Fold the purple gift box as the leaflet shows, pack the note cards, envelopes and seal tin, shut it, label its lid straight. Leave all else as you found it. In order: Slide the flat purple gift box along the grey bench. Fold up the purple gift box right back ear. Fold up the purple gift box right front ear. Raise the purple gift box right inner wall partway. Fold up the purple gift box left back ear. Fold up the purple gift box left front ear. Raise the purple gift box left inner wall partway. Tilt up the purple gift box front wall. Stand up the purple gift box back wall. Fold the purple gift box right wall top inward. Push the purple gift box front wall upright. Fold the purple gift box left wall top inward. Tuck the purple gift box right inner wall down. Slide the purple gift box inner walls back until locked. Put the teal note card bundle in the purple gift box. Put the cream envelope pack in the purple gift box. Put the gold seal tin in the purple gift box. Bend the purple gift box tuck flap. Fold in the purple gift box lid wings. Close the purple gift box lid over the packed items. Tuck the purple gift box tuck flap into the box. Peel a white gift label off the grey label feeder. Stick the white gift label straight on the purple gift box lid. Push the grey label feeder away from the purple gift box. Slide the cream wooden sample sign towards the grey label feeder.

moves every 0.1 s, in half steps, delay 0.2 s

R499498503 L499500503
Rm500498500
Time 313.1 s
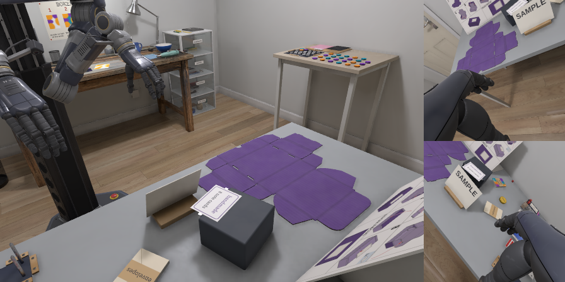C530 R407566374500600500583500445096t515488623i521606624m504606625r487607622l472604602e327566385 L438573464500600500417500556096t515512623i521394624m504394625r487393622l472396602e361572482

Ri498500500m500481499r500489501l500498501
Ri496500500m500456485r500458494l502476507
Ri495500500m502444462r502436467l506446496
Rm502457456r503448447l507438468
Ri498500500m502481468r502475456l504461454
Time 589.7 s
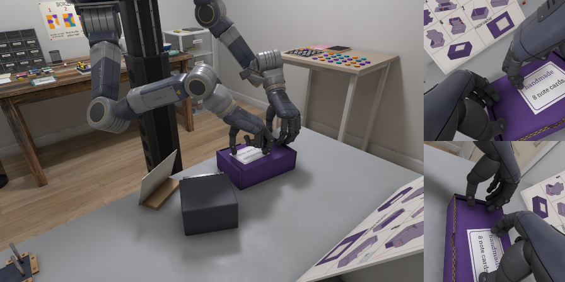C530 R521599409503600499600496493068t513505624i524588625m507589625r490540566l478539560e423576425 L541599423482597486453505588030t515476624i521430625m504431625r488429622l472429609e543580526

R498520501502508504500 Lm498494504
Rm498500501 Lr499500500
Rt504501501
Rt504501501m499499501 L499520503
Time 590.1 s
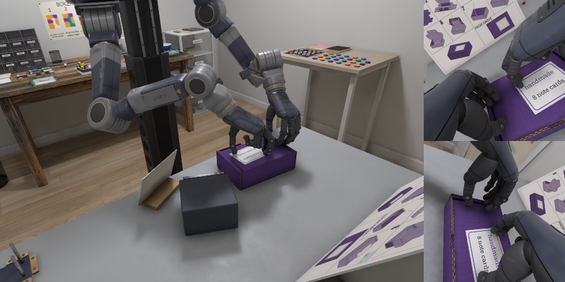C530 R521599409504600498599496488069t514506624i524588625m506591625r490540566l478539560e423577426 L541599422482597485454505588030t515476624i521430625m504431625r488430622l472429609e543580526

Rm499498501 Lm499493503
R498518501
R497512499 L499522503r501501500
R496506500503500503500m499497501
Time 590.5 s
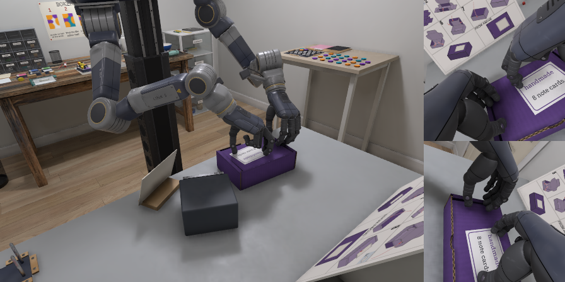C530 R521599409503600499599497488068t515506624i524588625m506590625r490540566l478539560e423577426 L541599422482597485454505588030t515476624i521430625m504432625r487430622l472429609e543580526

R498500501 L499524503m499492504
R498494501501498502500t499499500
R498494501501490502500t497499500m500496500 L498524505m499490504
R500496500501482502500m501499499 L498526505
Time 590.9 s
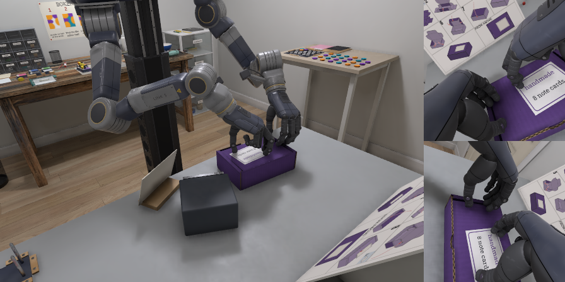C530 R521599409502600500599497489067t518507625i524588625m505589626r490540566l478539560e423576425 L541599422482597485454505588029t515476624i521430625m504433624r488431621l472429609e543580526

R500498500500478500500m501500499 Lr500499500
R500500500500478500500m501501499 Lm499489505
R499506498500486500500 Lm499488505
R502512499m500501500 Lt500500501
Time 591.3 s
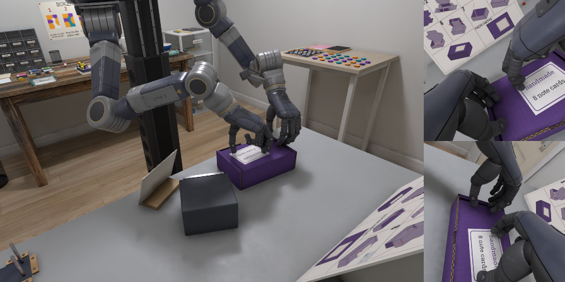C530 R520598409502600500600498504067t516506625i524588625m506587625r490540566l478539560e424574423 L541599422483597485454505588029t515476624i521430625m504433624r488430621l472429609e543580526

R502514499 Lr499499501
R500514500 Lm499487505
R500520500
R500526500 Lt500502500m498487505
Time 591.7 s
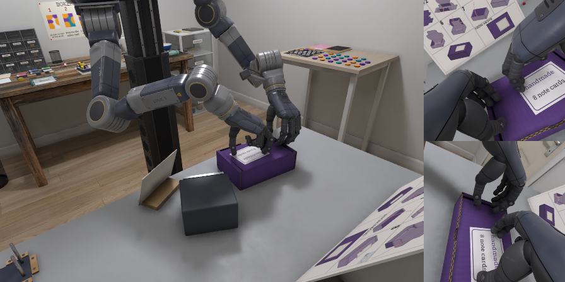C530 R521599409503600500600497507067t515505625i524588625m506587625r490540566l478539560e424574423 L541599422483597485454505588029t515475624i521430625m504432625r488430621l472429609e543580526

R500530500m500502501
R497536499t500501500m500503501
R497536499503502501500 Lr500501500
R497536499503504501500m500504501
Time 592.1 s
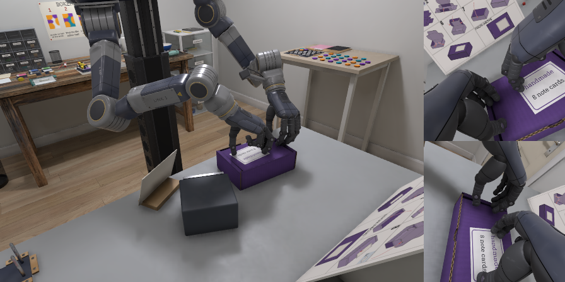C530 R521600409502600499600498506068t515504624i524588625m506586625r490540566l478539560e424574424 L541599423483597485454506588030t515476625i521430625m504431625r487429622l472429609e543580526

R497536499503506501500t500502500 Lt500499500
R497536499503506501500m500504502
R497536499503506501500m500505502 Lr501502500
R499536498503508501500
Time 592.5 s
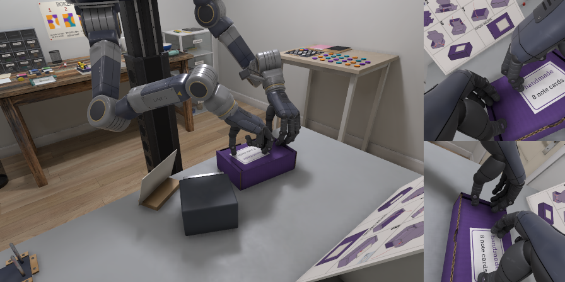C530 R521600409502600499600498503068t513504624i524588625m507587624r490540566l478539560e424575424 L541599423483597485454506588030t515476625i521430625m504430625r487429622l472429609e543580526

R498536496503508501500t503503501 Lr501502499
R498536496503508503500t505503501m499505502 Lr500502499
R498536496503508503500
R499536498503508501500t506503501m498504502 Lr499500500
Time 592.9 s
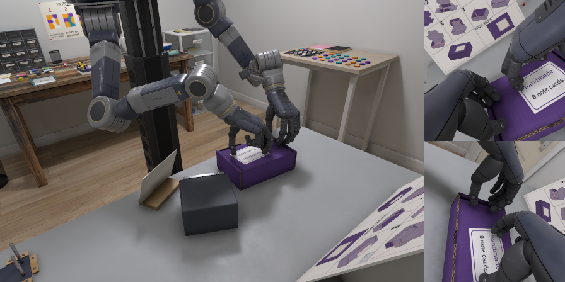C530 R521600409503600499600497499069t512504624i524588625m508588625r490540566l478539560e424576425 L541599423483597485454506588030t515475625i521430625m504430625r488430621l472429609e543580526

R497536499503508503500t507504501
R497536499503508503500 Lr500499501
R498536501503508503500t509504501m498501502
R498536501503508503500t508504501m498500502e490510508
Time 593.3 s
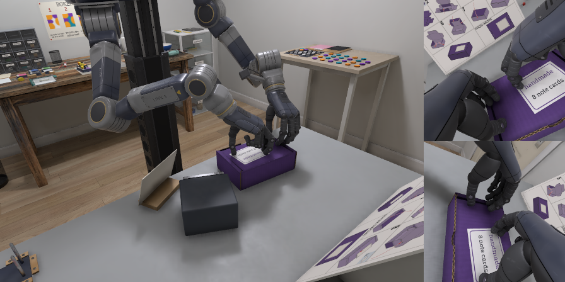C530 R521600409503600498600497494070t512504624i524588625m507592625r490540566l478539560e423576425 L541599423483597485454506588030t515475625i521430625m504430625r487431621l472429609e543580526

Rt508504501m498499502
Rt508504501m498498502 Lm499489505
Rm498497502
Rm499497501
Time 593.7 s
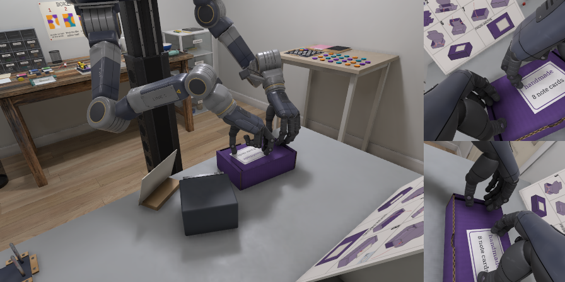C530 R521599409503600498600496492070t515505624i524588625m506592626r490540566l478539560e423576425 L541599423483597485454506588030t515475625i521430625m504430625r487430622l472429609e543580526

R497536499m499496501 L500526500r500499499
R497528497 L500516500
R495518498t503503501m499496501 L500504500
R496510500m500495501 L499496498
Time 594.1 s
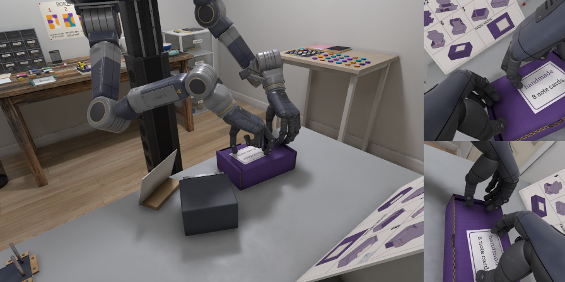C530 R521599409503600498600497491069t518506625i524588625m506591626r490540566l478539560e423576425 L541599423483597485454505588030t515475625i521430625m504430626r487430621l472429609e543580526

R496498500t499501500m500498500 L500484500r500500501
R496480500501506502500t497507499i500496500m500496499r500500499l501500499 L502470506m499492502
R496460500501510502500t497515498i499492500m500493498r500500497l501500497 L502456516m500503498
R493438499500514500500t497496499i500501500m500500499r500500501l501500500 L507438534m501509496r500501500e525478507
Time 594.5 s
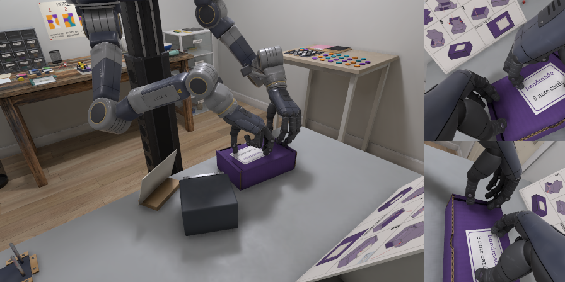C530 R521599409502600500600498491065t519508625i524588625m506589626r490540566l478539560e423576425 L541597423481597488453502588035t515475625i521431625m503420630r487429621l472429609e544579525

R491428493500522500500t498490500i500505500m500503500r500500501l500500501 L516426545m501510496
R484446483500528500500t499479500i501515500m500513501 L518422551
R479470470501532502500t500478499i500516500m500519501 L518424549
R471486460501534502500m500516500 L516430545
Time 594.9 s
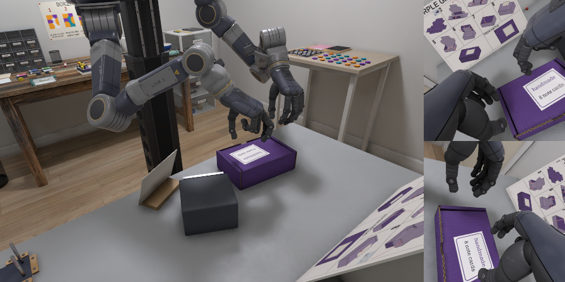C530 R520586407502600499597498477067t515507625i524588626m506589625r490540566l479539559e425572422 L544583430481597487453502588031t515475625i521430625m504429626r487430622l472429609e549575526

R467494457500534500500i500507499 L513440538
R467496455500534500500i500504498e486498497 L508464525
R467494455500534500500i500503499
R466494453500534500500
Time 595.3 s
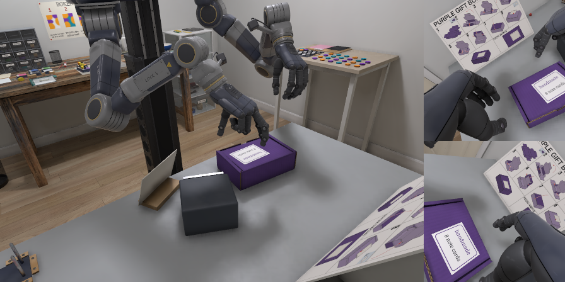C530 R513582397501600500587499450096t515488623i524604625m506606625r490540566l479539559e423572421 L548568439481597487453502588030t515475625i521430625m504430626r487430622l472429609e555570528

R467496455501534502500
R467496455501534502500
R467494455500534500500 L498500501
R467494455500534500500
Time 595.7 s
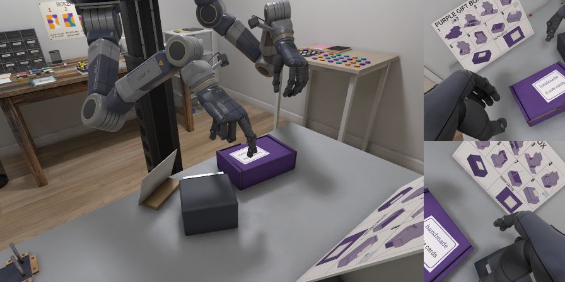C530 R507581388501600500573499432096t515488623i524606624m506606625r490540566l479539559e421571420 L548568439481597488453502589030t515475625i521430625m504430626r487430622l472429609e555570528

R466494453498534501500
R466494453498534501500
R467494455501534502500e499486487
R467494457501534502500e500484485
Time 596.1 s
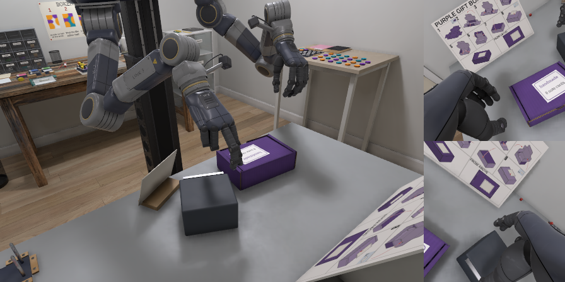C530 R499580378501600499553499415096t515488623i524606624m506607625r490540566l479539559e421571419 L548568439481597488454502589030t515475625i521430625m504430626r487430622l472429609e555570528

R470494458500530500500
R481496475500518500500
R493498492
hold
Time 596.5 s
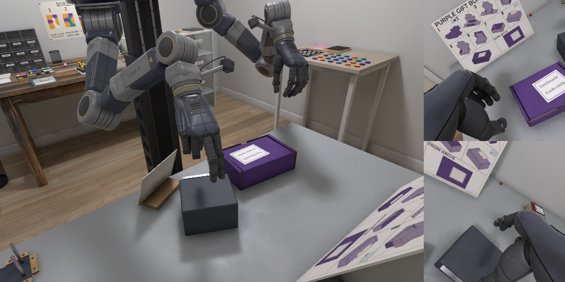C530 R493579368500600500531500405096t515488623i524606624m506607625r490540566l479539559e421568417 L548568439481597488453502589030t515475625i521430625m504430626r487430622l472429609e555570528

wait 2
Rt500497499i500504498m500502499r500500501
Rt499489495i499513493m500508495r499501515l500499505
Rt499483490i498520488m499516490r496524541l499506529
Rt502480486i498521485m498518488r494564545l494539545
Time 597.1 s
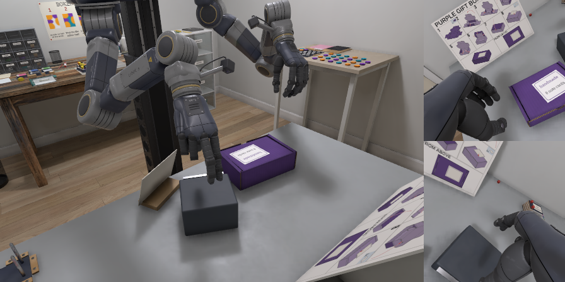C530 R493579368500600500531500405096t515484622i523608623m506609624r490540569l479539561e421568417 L548568439481597488454502589030t515475625i521430625m504430626r487430622l472429609e555570528

Rt503486488m498512491r497581525l490580524
Rt502492492i499508492m499510492r499568499l490577499
Rt499497497i500504495r503534490l497549479
Rt498499499r502514493l500516486
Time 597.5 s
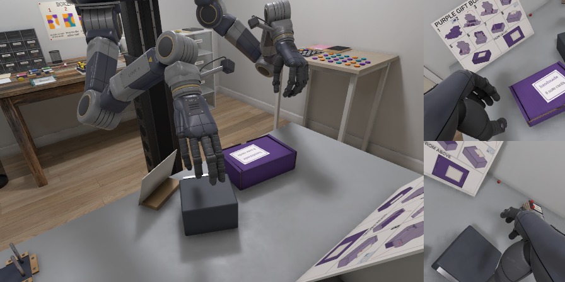C530 R493579368500600500531500405096t517464608i521628609m504627612r486617611l469608599e421568417 L548568439481597488454502589030t515475625i521430625m504430626r487430622l472429609e555570528

R499506503500504500500t498502501i500498500m500499500r501503499
R499540503500516500500i500498501m500498501
R500574500500526500500t500503502i500497502m500497502r500498502l501500500
R500572500499520498500t500503502m500499500
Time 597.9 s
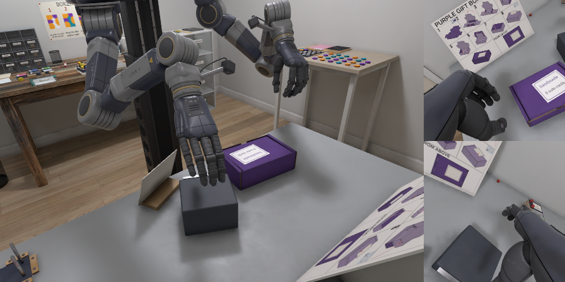C530 R493583368500600500526500403096t515465607i521628608m504629609r487629606l469624585e421569418 L548568439481597488454502589030t515475625i521430625m504430626r487430622l472429609e555570528

R498552501t500501501i500499501m500499501
R499540503498502501500t500504503i500498501m500498501
R499538503t500500501i500498502m500498503r500497503l501497503
R498532501500500500500t500507506i500490508m500490508r500488509l502490510
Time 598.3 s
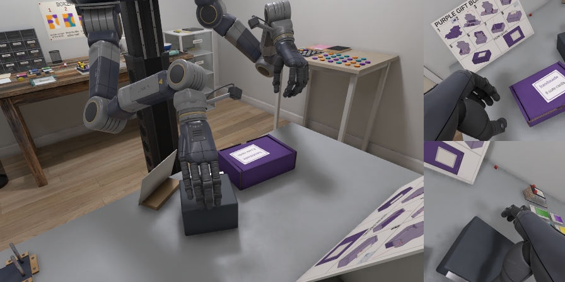C530 R493595368500600500517500402096t515467609i521627609m504628610r487628607l470623586e421574422 L548568439481597488454502589030t515475625i521430625m504430626r487430622l472429609e555570528

R498526501t500510507i500490508m500489509r500488509l502490510e493504505
R498514501t500510507i500489508m500487509r500487509l501491508
Ri500489507m500488507r500488507l500489508
R498500501t500495498i500489507m500487506r500488505l500490507
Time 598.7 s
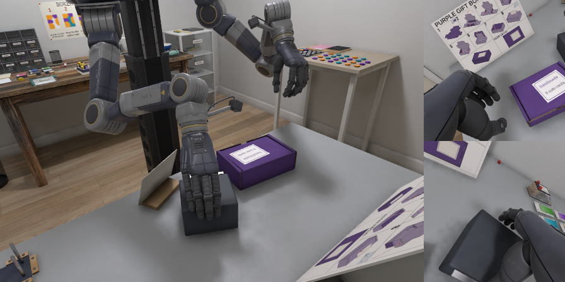C530 R493602368500600500517500402096t515474615i521616618m504616620r487616617l472613596e420576425 L548568439481597488454502589030t515475625i521430625m504430626r487430622l472429609e555570528

Rt500492494i500495504m500495503r500494503l500495504
Rt500501499i500497500m500501499r500501500
Rt500509504i500494501m500500499r500499500
Rt500506503i500497500m500501498r500499500
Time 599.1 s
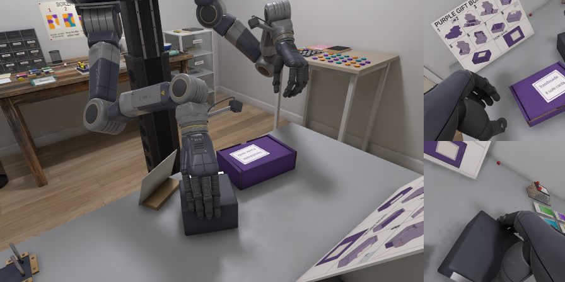C530 R493601367500600499517499401096t515470612i521612621m504608624r488608621l472605602e420576424 L548568439481597488453502589030t515475625i521430625m504430626r487430622l472429609e555570528

Ri500497501m500499500l500499501
Rt499502500i499493503m500495502l500498501
Rt499504502i499492504m500494503l500498501
Rt500505502i500492503m500494502
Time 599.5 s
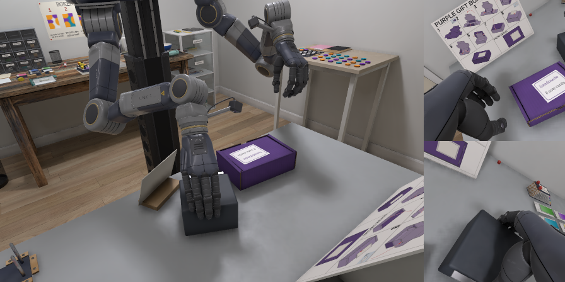C530 R493602367500600499517499401096t515476616i521611621m504609623r488609620l472604603e420576425 L548568439481597488454502589030t515475625i521430625m504430626r487430622l472429609e555570528

Rt500505502i500491503r500497501
Rt500505502i500490503
Rt499505502i499490503r500496501
Rt499506503i499489504m500494501
Rt499507503
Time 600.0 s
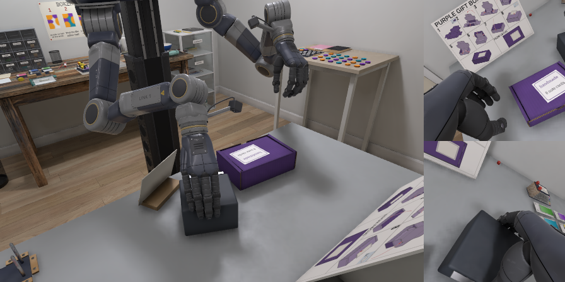C530 R493601367500600499517499401096t515478617i521610622m504608624r488608621l472603603e420576425 L548568439481597488454502589030t515475625i521430625m504430626r487430622l472429609e555570528

Ri500488504m500493501r500496501
Rt500508502i500486504
hold
Rt500509503i499485504m500492501r500495501
hold
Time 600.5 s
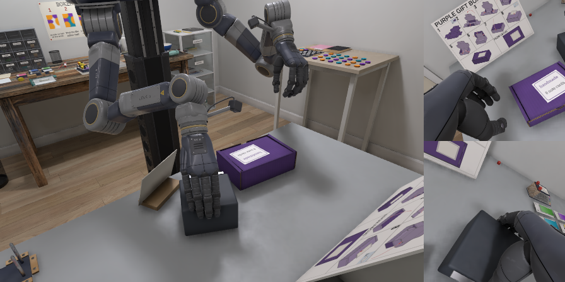C530 R493601367500600500518500402096t515479618i521610622m504608624r487608621l472603603e420576425 L548568439481597488454502589030t515475625i521430625m504430626r487430622l472429609e555570528

Rt500511503i499484504m500491501
hold
R500498504t500512504i500483505m500490502
R500494504
R502490499500496500500
R507490495500488500500
R514490488497482499500t498512503i500482505r501490503
R520492481497476499500
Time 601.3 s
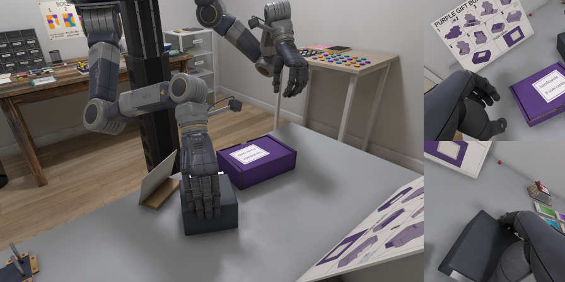C530 R493601367500600501520501402096t517478619i521609622m504607625r487607621l472603603e420575424 L548568439481597488454502589030t515475625i521430625m504430626r487430622l472429609e555570528

R524492475497472499500t494514503i502485504m502494500r501494502
R528494473497470499500t493515504i503487503r501498500
R528496469497470499500t497524507i502490503m501497500r500501499
R528498467497470497500
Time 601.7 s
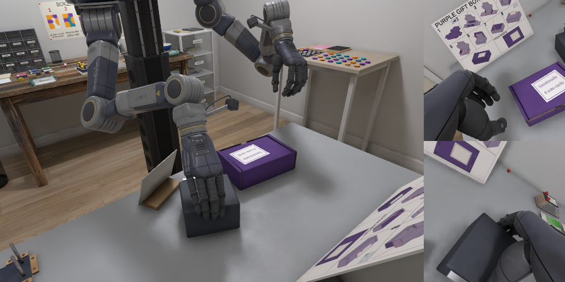C530 R495600365499600501535501406096t518474617i518604624m504602626r488600623l472603603e420573422 L547568440481597487454502589030t515475625i521430625m504430626r487430622l472429609e555570528

R527498465497470497500i502492502r500500499
R524500464497472497500
R521510466497472499500t496525507i501491502m500496500r500499500
R517516472495472498500t497530506i500493502m500495500
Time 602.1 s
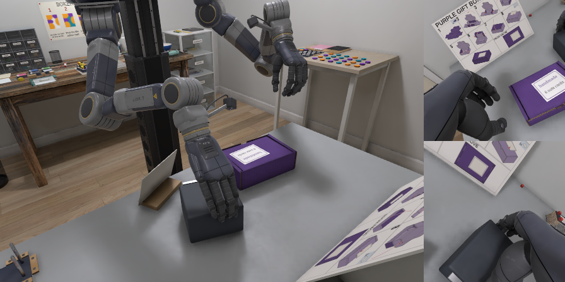C530 R500598360500600501554501416096t519479619i520597626m504600626r488601622l472603603e422568418 L547568440481597487453502588030t515475625i521430625m504430626r487430622l472429609e555570528

R514514475494474496500t497530506i500494502m500496500
R508514482494484496500t496528506i500497501m500499500
Rt496525505i500501500m500501500r500501500
Rt494509503i501514497m500508499r500504500l500499501
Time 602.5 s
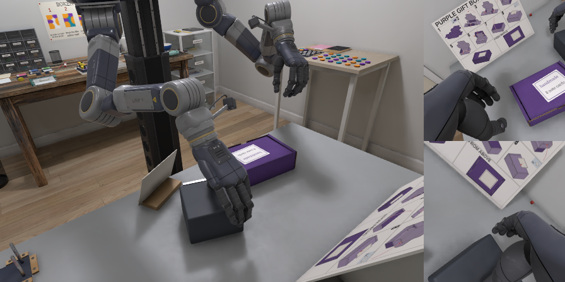C530 R504598356498600503567503426096t520482621i520590628m504596626r488600622l472603603e424565415 L548568440481597487453502588030t515475625i521430625m504430626r487430622l472429609e555570528

R499502498500500500500t493511504
Rt492511503l501500500
Rt493511503m500502500
Rt495511503
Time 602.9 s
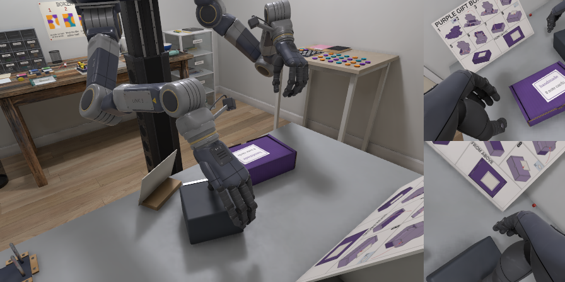C530 R505597355497600504568505427096t517486623i521602626m504602625r488604622l472602604e425563414 L548568439481597488453502588030t515475625i521430625m504430626r487430622l472429609e555570528

Rt495511503l499501500
Rt496511503
R498508494497496497500
R498520486491490495500
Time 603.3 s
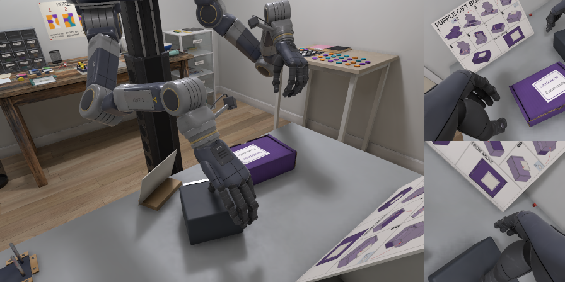C530 R505597356498600504568504427096t514489623i521603625m504604625r488604622l472602604e425564415 L548568440481597487454502589030t515475625i521430625m504430626r487430622l472429609e555570528

R502526478491484493500t497511503 L497500499
R505526476494478496500t495515504
R505526476495478498500t493520505 L498502496502500499500
R502524480t490524507
